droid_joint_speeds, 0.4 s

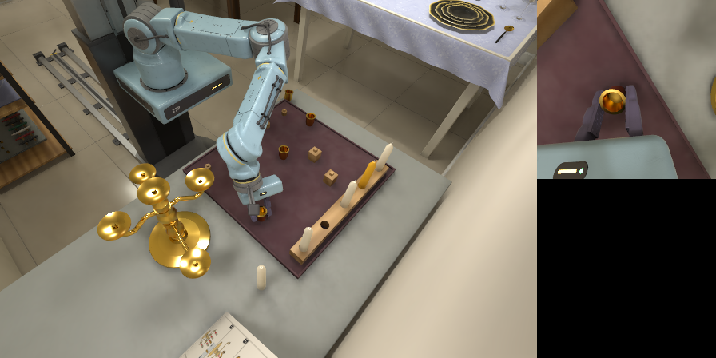R joints -27 82 -80 93 -58 -72 -29, 687 -156 33, 40 -17 -90, -38 -93 0, 29. Torso joints 480. Camera 942 -390 684, -39 42 -82, 72 70 2

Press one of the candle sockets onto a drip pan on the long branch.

[-0.01, -0.08, -0.06, 0.00, -0.08, -0.06, 0.06, 1.00, 0.001]
